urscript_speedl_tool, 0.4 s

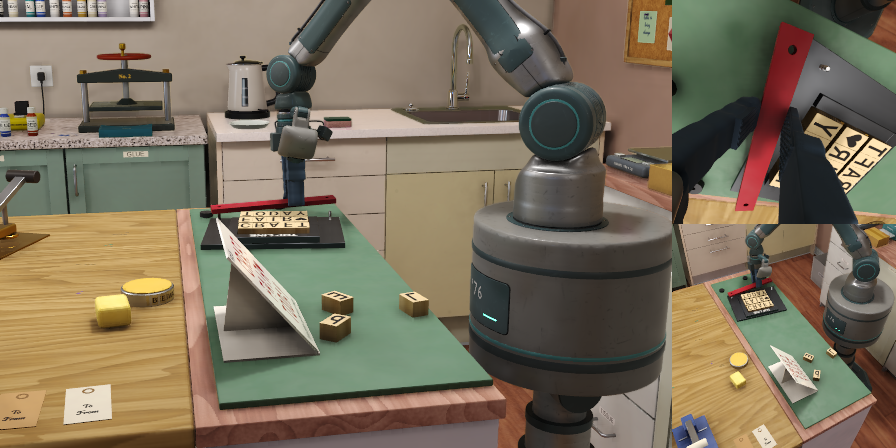R -81 370 1668, 3 99 -11, 24 -11 -96, 26. Base. Camera 429, 0 24 97, 100 0 0

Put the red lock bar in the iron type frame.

speedl(in_tool([0.001, 0.005, 0.001, 0.00, -0.02, 0.00]), a=5)
rq_move(255)
set_base([0.000, 0.000, 0.000])
